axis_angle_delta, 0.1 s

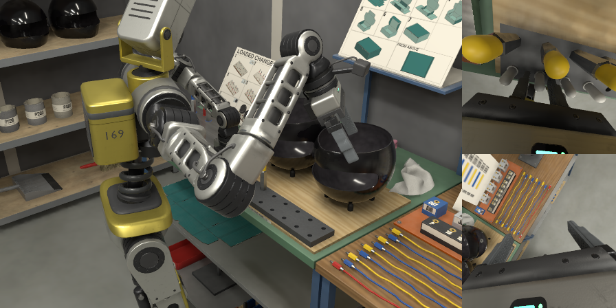R 338 -475 486, 43 -25 -87, -50 -86 0, 110. L 316 197 51, 0 0 -100, 29 -96 0, 36. Base. Camera -184 -1278 954, 29 84 -47, 94 -33 -2

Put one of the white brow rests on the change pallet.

right position: 0.0 0.0 0.0
left position: 0.0 0.0 0.0; gripper: 0.0
base: 0.0 0.0 0.0
